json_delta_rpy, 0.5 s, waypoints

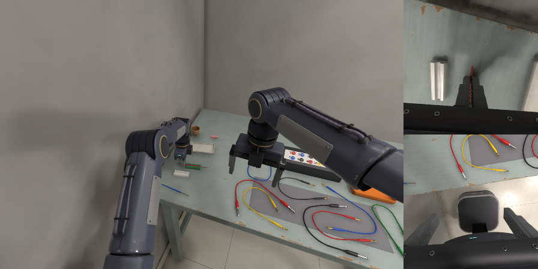R 443 49 280, 0 0 -100, 0 -100 0, 110. L 624 383 21, 0 2 -100, 98 22 0, 3. Camera 53 36 701, 73 32 -61, 40 -92 0

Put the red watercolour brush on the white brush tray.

{"right": {"position": {"x": 0.2, "y": 0.0, "z": -0.1}, "rotation": {"roll": 0.1, "pitch": -0.1, "yaw": 0.0}}, "left": {"position": {"x": 16.7, "y": 4.8, "z": 25.4}, "rotation": {"roll": 1.2, "pitch": -2.8, "yaw": 0.0}, "grip": 0.00}}
